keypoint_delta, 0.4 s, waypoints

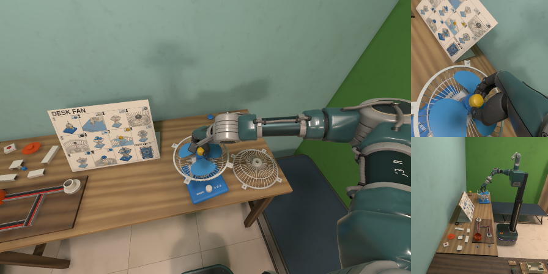R -17 519 383, -1 100 -1, -59 0 81, 23, tips 15 28 124, 23 66 126, 6 65 125, -10 43 56, -22 42 51. Base. Camera 723, 0 75 66, 100 0 0

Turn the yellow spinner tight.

R498500498468499510531499494t504509498i499492498m500494498r500500501l500500500 B500500500
